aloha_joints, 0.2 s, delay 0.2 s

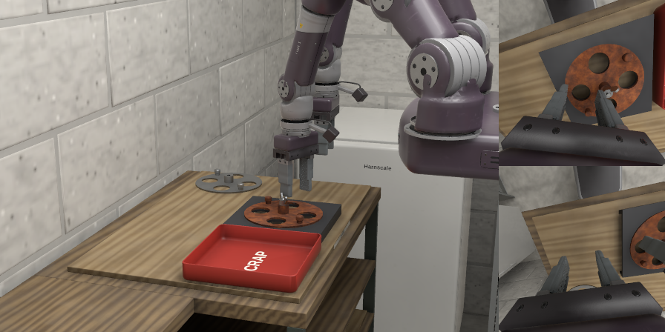R joints 4 24 26 117 0 14 -4, 362 -211 137, -1 0 -100, 0 100 0, 50. L joints -35 42 25 91 -1 23 9, 384 -41 84, -1 1 -100, 46 89 1, 52. Torso joints 852. Base. Camera -52 1535 601, 31 -91 -27, -95 -32 -1
[-0.619, 0.730, 0.429, 1.594, -0.018, 0.403, 0.160, 0.55, 0.069, 0.419, 0.451, 2.041, -0.003, 0.237, -0.067, 0.53, 0.852, 0.000, 0.000, 0.000]

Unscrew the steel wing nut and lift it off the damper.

[-0.539, 0.729, 0.431, 1.590, -0.012, 0.399, 0.070, 0.55, 0.070, 0.418, 0.452, 2.044, -0.002, 0.235, -0.069, 0.53, 0.852, 0.000, 0.000, 0.000]
